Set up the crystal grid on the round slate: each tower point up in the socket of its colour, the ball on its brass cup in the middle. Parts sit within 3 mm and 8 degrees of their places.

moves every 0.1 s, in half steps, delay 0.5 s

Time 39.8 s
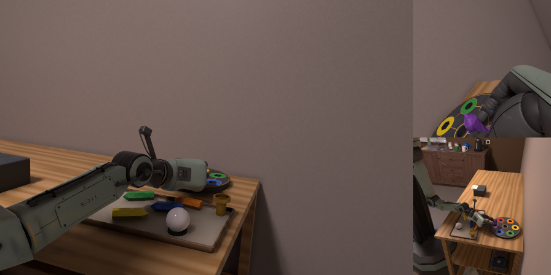C509 R492560460497536593600500504009t520536648i521574650m508554575r487551568e415556334

Ri499503500
Rt500499500i499503500m500499505r500498504
Rm500499507r500499506
Ri500502500m500499510r500499506
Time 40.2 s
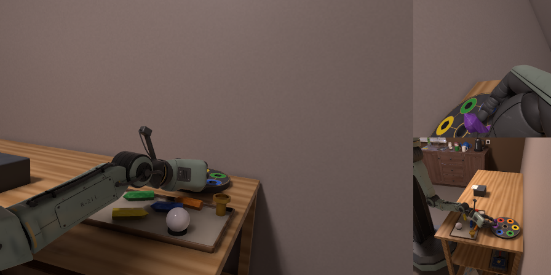C509 R492560460497536593600500504012t520534648i521576650m508554575r487551568e415556334

R500498500t499500500r500499507
R500488497m499501504r500499506
R499474493m500500503r500499505
R494454484m500500503
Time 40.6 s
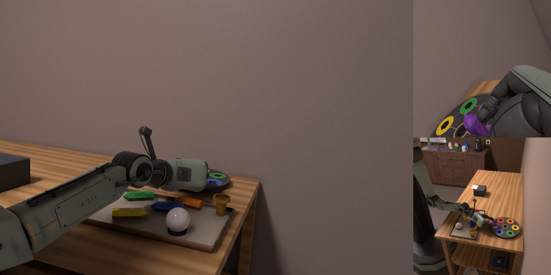C509 R492560460497536593600500504016t520531648i520580650m508553579r487550571e415556334

R489436475500500497500
R483438472495492486500m500500502
R479450473491484475500
R478468479490482471500
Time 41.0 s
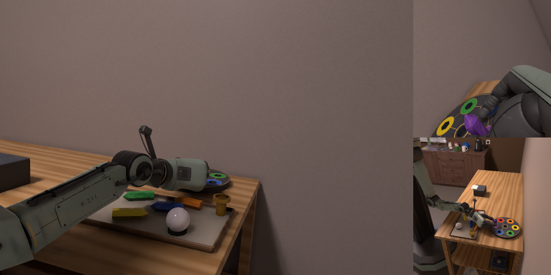C509 R492558459497537593600500504017t520531648i520581650m508553586r487549578e415556334

R481480485489482470500
R484486488489482470500
R485490486489482470500
R484492488489482470500
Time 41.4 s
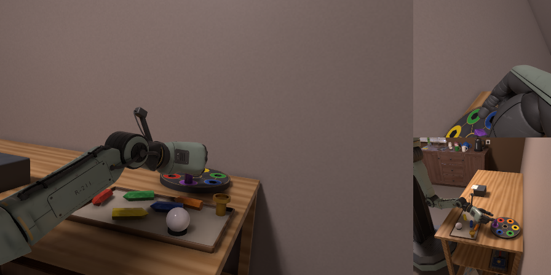C509 R488545453495540591599490510016t519531648i520581650m508552589r487548580e413557331

R483494491489482470500
R485496489489484470500
R482498489486484470500
R481498490485484471500
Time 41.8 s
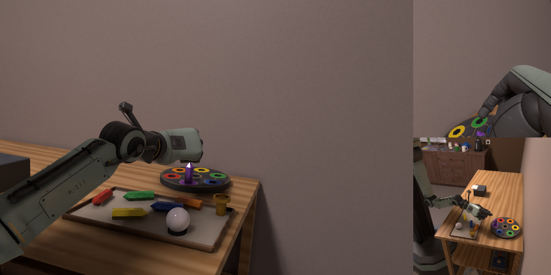C509 R485542450494549587593471523016t519531648i520581650m508552589r487548580e412558328

R482498489485484471500
R482500489485484471500
R483500491485484471500
R482500492483486469500
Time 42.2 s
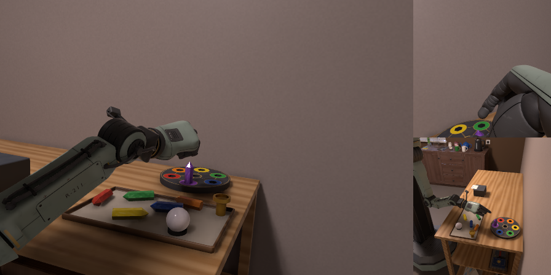C509 R481541447496558582580453537016t519531648i520581650m508552589r487548580e411558326

R482500492482486471500
R481502490480486472500
R481502490482486474500
R482502492482484474500
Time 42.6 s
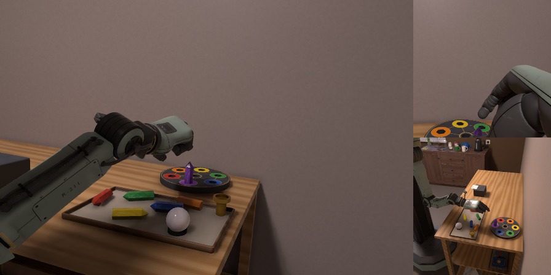C509 R477541445501568574562442553016t519531648i520581650m508552589r487548580e411558325

R482502492479484473500
R482502492479486473500
R481504490479486473500
R481506490477484475500
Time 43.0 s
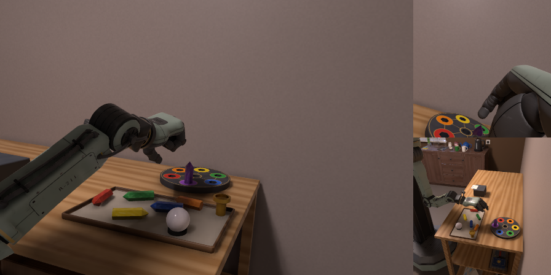C509 R473542442510576564542438567016t519531648i520581650m508552589r487548580e410558325

R482506492476484476500
R482506492476484476500
R482506492476484476500
R482506492477484478500
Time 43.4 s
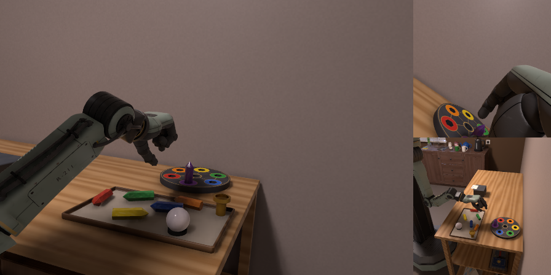C509 R470543440521582553521443580016t519531648i520581650m508552589r487548580e411558327

R482506492477484478500
R481508490477484478500
R481510490476484479500
R479512489476484479500
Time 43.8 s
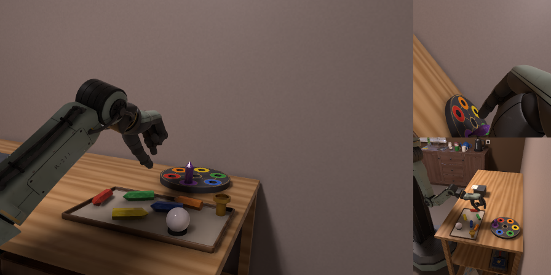C509 R466545437532586541500457590016t519531648i520581650m508552589r487548580e412558330

R477514486477484480500
R477518483480486483500
R477520483484488488500
R479518486490492492500
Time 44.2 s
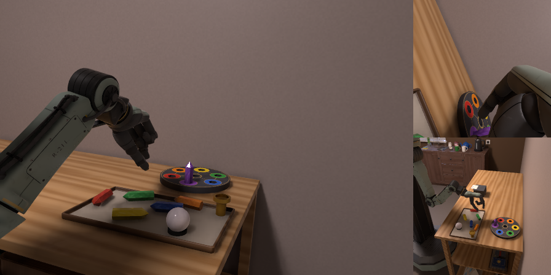C509 R462546435543585530482475595016t519531648i520581650m508552589r487548580e412557333

R488514489
R492508494
R496502498499500501500
hold
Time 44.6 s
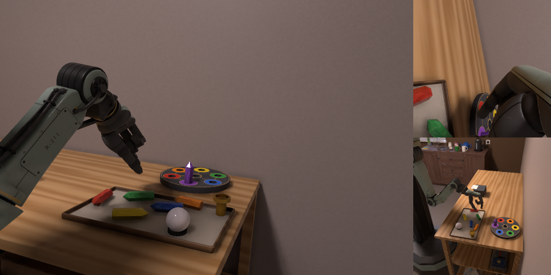C509 R458550431552582522469495595016t519531648i520581650m508552589r487548580e410557333

hold
R504514502
R508530503
R512546505
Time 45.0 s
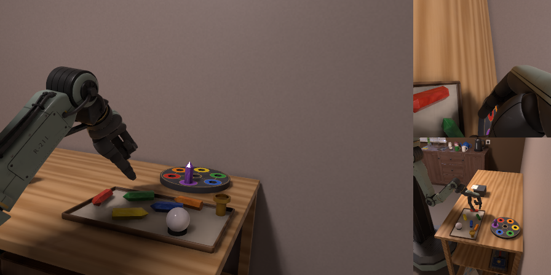C509 R455552429554582521467498594016t519531648i520581650m508552589r487548580e409558331

R514554506501502499500
R511550506
R507540502t500501500i500499500
R504528502t500504500i500495500
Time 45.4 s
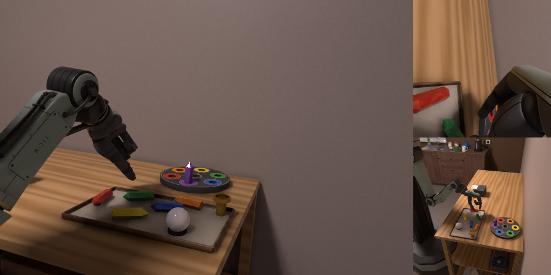C509 R456554429553582520467498594016t519531648i520581650m508552589r487548580e408558330

R503516500i501492500
Rt500504500i500495500
Rt501504500i501495500
Rt501499500i501497500
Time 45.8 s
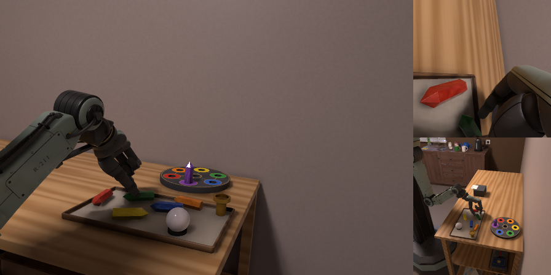C509 R458565431554582520468498595016t519531648i520581650m508552589r487548580e406559325

Rt501506499i501492498m500500499r500500499
Rt502513496i502485495m500500496r500500496
Rt502519494i503480493
R501500499i503482494m500500496r500500496
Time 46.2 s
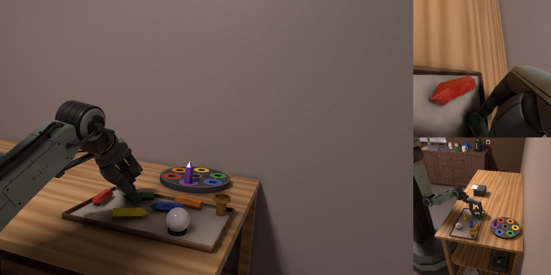C509 R459568431554582520468498595011t519535649i521577651m508552589r487548580e406559325

R500492500t502518495i503482494m500500496r500500497
R499476499t502515496i503484495m500500496r500500497
R496462498t501509498i501490497m500500496r500500497
R496458498t501507498i501492498m500500496r500501497
R497464500t501510498i501490498m500500496r500501497
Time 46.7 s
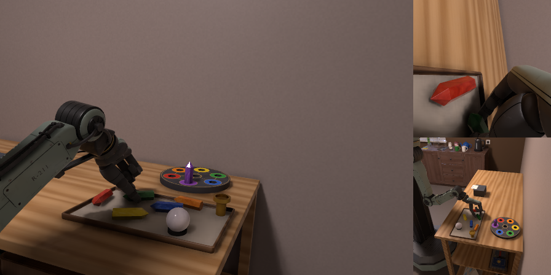C509 R459568431554582520468498595008t519536648i521575650m508552585r487549576e406559325

R500480500t502512497i502489497r500501497
Rt501514496i502487496m500501497r500501497
Rt502516496i503485495
Rt502518495i503483495r500502499
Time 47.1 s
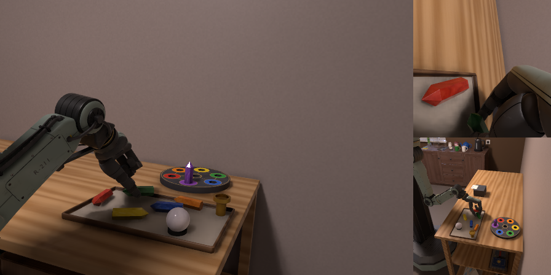C509 R458562430554582520468498595009t519535648i521574650m508553581r487549572e407558328

R500496500r500502499
R504484504t502516495i502485495
R509470510501502501500t501515496
R518456516510508508500i501486495
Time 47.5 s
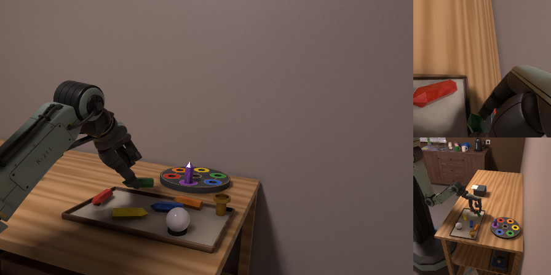C509 R458558430554582520468498595009t519535648i521574650m508553577r487550568e408558329

R526448523518516511500t501514496i501487496
R529452523522520512500
R524464521523522514500t501515496
R524472521525522515500
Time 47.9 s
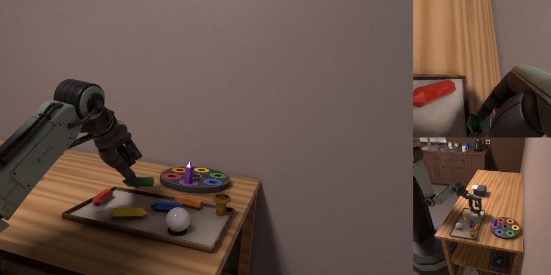C509 R459556431554582520468498595009t520535648i522574650m508554576r487552567e410557332

R526476523526522517500t501514496i502488496
R526480523525522518500
R529484523523520517500
R530486524525520515500
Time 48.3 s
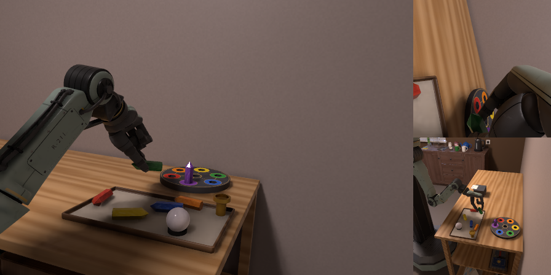C509 R464546436549583525481483597009t520535648i521574650m509554576r487552567e413556336

R530486524525522515500
R530488524525520518500
R528492526523520520500
R530494527523520520500
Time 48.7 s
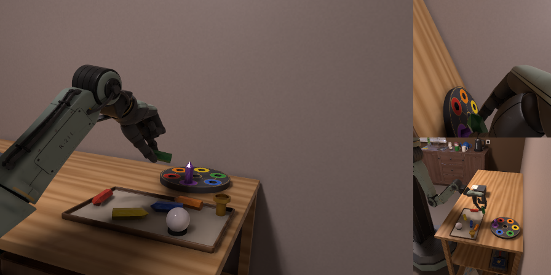C509 R469541442542585533501464593009t520535648i521574650m509554576r487552567e415556337

R530496527523520520500
R530496524523520520500
R530496524523520520500
R531496526522520521500
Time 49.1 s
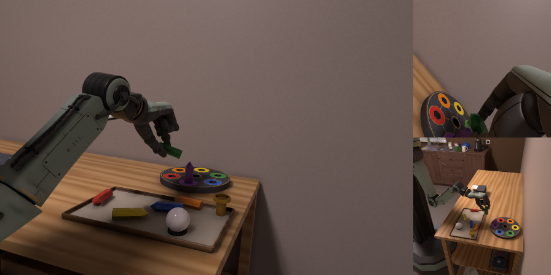C509 R476538447536583542522449583009t520535648i521574650m509554576r487552567e416555338

R530496527520520522500
R530496527519520521500
R530496527519520521500
R530496527519520524500
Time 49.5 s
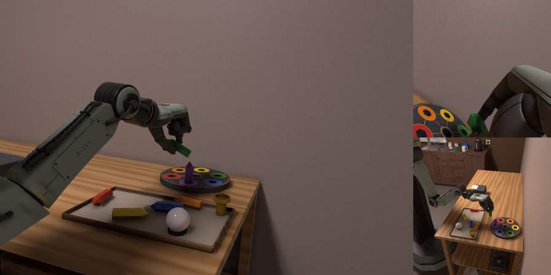C509 R483537454530581551543441568009t520535648i521574650m509554576r487552567e417554340

R531496526519520524500
R531496526519522524500
R530496527517522525500
R528496526516520523500
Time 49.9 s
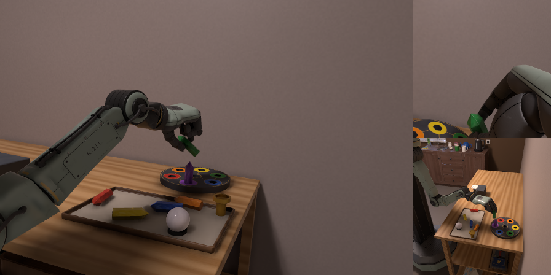C509 R489536460524577559562441551009t520535648i521574650m509554576r487552567e420552345

R528496526516522523500
R530498527514522525500
R530502527513522526500
R530504527513522526500
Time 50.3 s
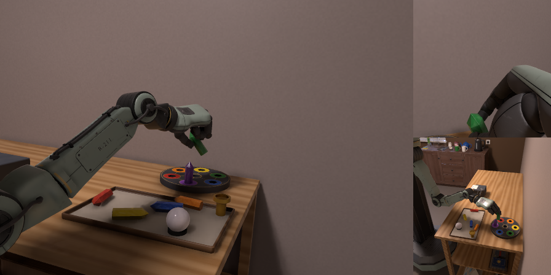C509 R496536467520572566580449532009t520535648i521574650m509554576r487552567e423549351

R528508526514522525500
R526514525513524523500
R524520524511524525500
R524528524511524525500
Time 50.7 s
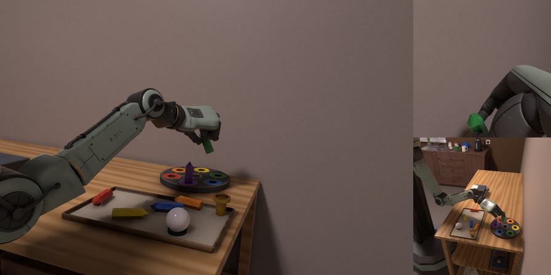C509 R503535473517568571592463513009t520535648i521574650m509554576r487552567e427544359

R523540520510522523500
R516550515506516516500
R511554509504510510500
R505540506
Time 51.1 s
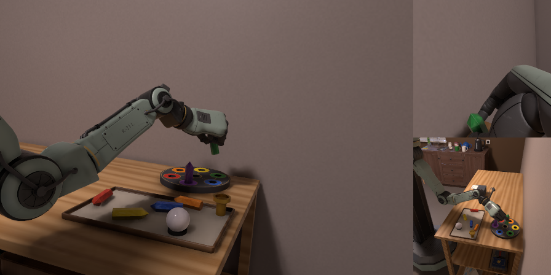C509 R509538479517564575598482493009t519535648i521574650m509554576r487552567e430539366

R501524501
R499512499t501512497i502490497
Rt500508498i501494499m500501499
Rt500506498i501496499m499500500r500499500
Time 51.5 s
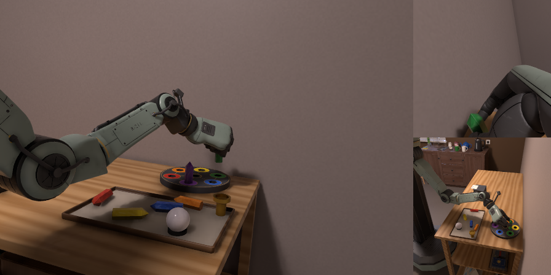C509 R514548484519561577598498478009t519535648i521574650m509554576r487552567e432535370

R500498500m500500501r500499501
Rt501506499
hold
R500504500503500500500
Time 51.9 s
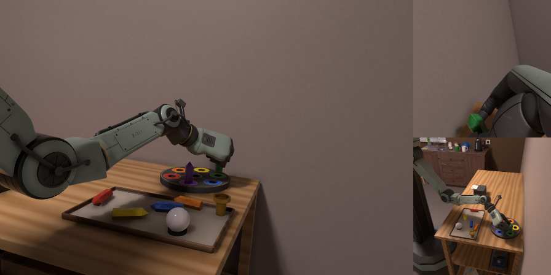C509 R514553484519561577597499477009t519535648i521574650m509554576r487552567e432535370

R500512500506496500500
R500516500504496499500
R501512499
R500510500t501507498i500493498m500500501r500500501
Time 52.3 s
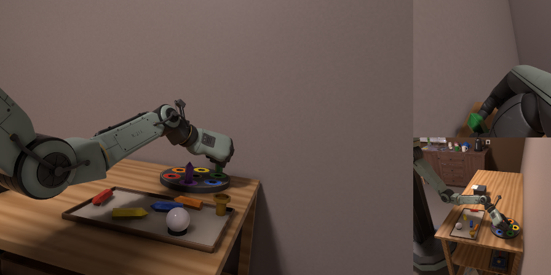C509 R514553484519561577597499477010t519535648i521575650m508554577r487551568e432535370

R500508500t501508498i500492498m499500500
R500506500t501510498i501491498m500500499r500500499
R500506500t502511497i502489497
R499506499t502512497i502488497
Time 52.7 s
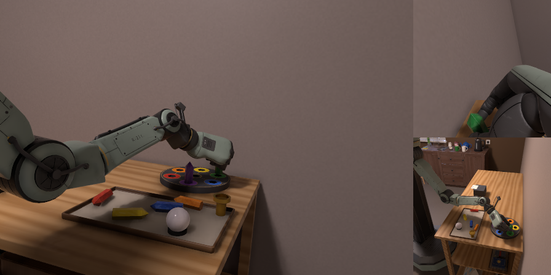C509 R514555484518559579598499479010t519535648i521575650m508554577r487551568e431536369

Rt502513496i502487496
R500500500t501513496
hold
hold
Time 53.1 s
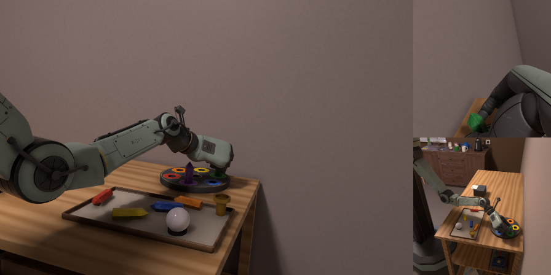C509 R514557484518559579598499479009t519536648i521575650m508554577r487551568e431536369

R500504500
R500508500
R500508500
Rt501510497i501490497
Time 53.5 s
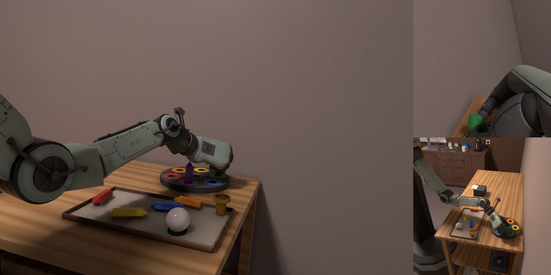C509 R514558484518559579598499479009t519536648i521574650m509554576r487551567e431536369

Rt500503499i500497499
Rt500499500i500501500
hold
Ri500501500
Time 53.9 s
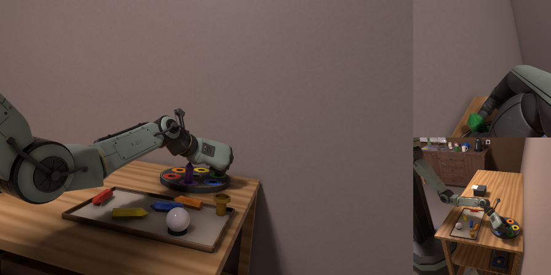C509 R514559484518559579598499479009t519536648i521574650m509554576r487551567e431536369

Rt500499500i500501500
Rt501497500i500503500
Rt501496500
Rt500497500
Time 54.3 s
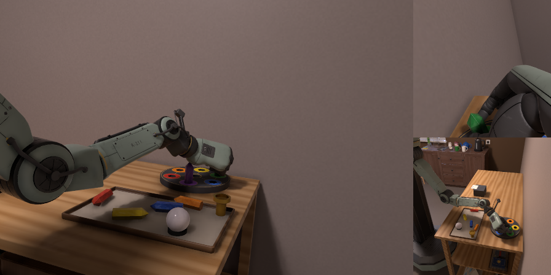C509 R514559484518559579598499479011t519534648i521576650m509554576r487551567e431536369

Rt500499500i500502500m500499506r500498505
Ri499502500m500498509r500497508
Rm499499510r500497508
Rm500498505r500499507
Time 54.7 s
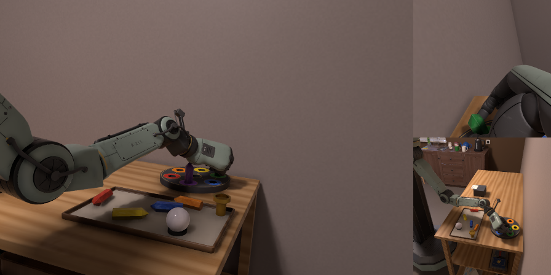C509 R514559484518559579598499479015t520532648i521578650m509554576r487551567e431536369

R499490496m500500503
R498476491m500500503r500501503
R493454480
R486438467499498499500r500500501
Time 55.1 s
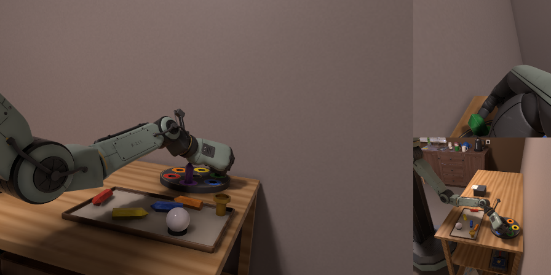C509 R514559484518559579598499479016t519531648i520581650m508552584r487548575e431536369

R480440456496490490500m500501501
R476450452493482480500
R477466456489480475500
R479478465486478472500
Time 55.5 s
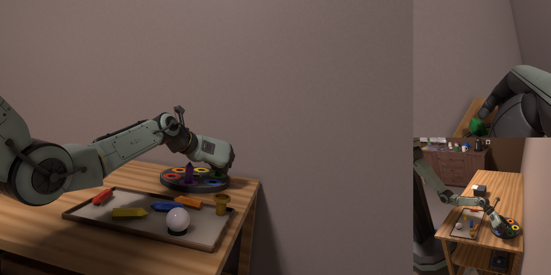C509 R513553482518559579598499479016t519531648i520581650m508551588r487549579e431538367

R480488469487478471500
R480492469486480472500
R480494469485482471500
R480494469485482471500
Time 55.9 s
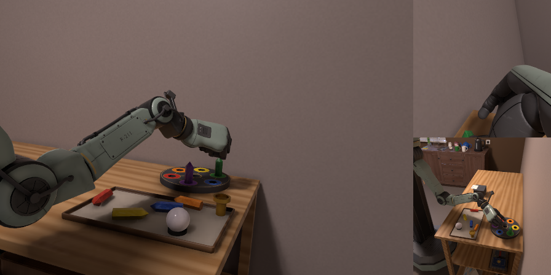C509 R508542472517561577598486490017t519531648i520581650m508552589r487548580e427544359

R479498468482482474500
R479498471482482474500
R479500471482482474500
R480502469480484475500
